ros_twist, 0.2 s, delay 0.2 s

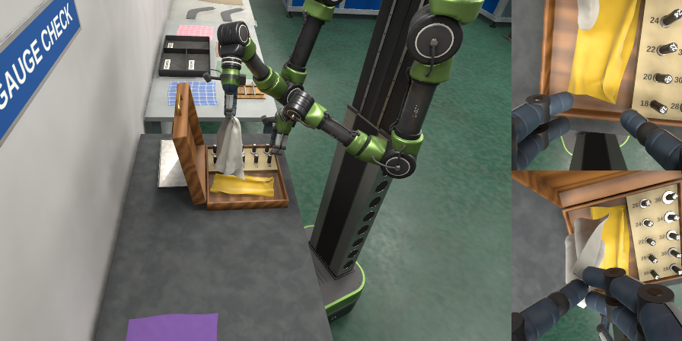R 453 -127 381, 0 0 -100, -49 -87 0, 0, tips 0 -17 144, 12 -3 145, -12 -3 145. L 290 -87 215, 19 -8 -98, -35 -94 1, 40, tips 0 29 146, 12 -28 147, -12 -29 147. Base. Camera 888 771 1015, -39 -64 -66, -88 47 7

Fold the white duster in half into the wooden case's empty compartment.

right_twist: {linear: {x: 0.000, y: 0.001, z: -0.003}, angular: {x: -0.01, y: -0.02, z: -0.33}}
right_gripper: {position: 0.000}
right_thumb: {thumb_x: 0.000, thumb_y: 0.000, thumb_z: 0.000}
right_index: {index_x: 0.000, index_y: 0.000, index_z: 0.000}
right_middle: {middle_x: 0.000, middle_y: 0.000, middle_z: 0.000}
left_twist: {linear: {x: 0.047, y: 0.023, z: 0.002}, angular: {x: -0.19, y: -0.46, z: 0.00}}
left_gripper: {position: 0.044}
left_thumb: {thumb_x: 0.000, thumb_y: 0.000, thumb_z: 0.000}
left_index: {index_x: 0.000, index_y: 0.000, index_z: 0.000}
left_middle: {middle_x: 0.000, middle_y: 0.000, middle_z: 0.000}
cmd_vel: {linear: {x: 0.000, y: 0.000}, angular: {z: 0.00}}
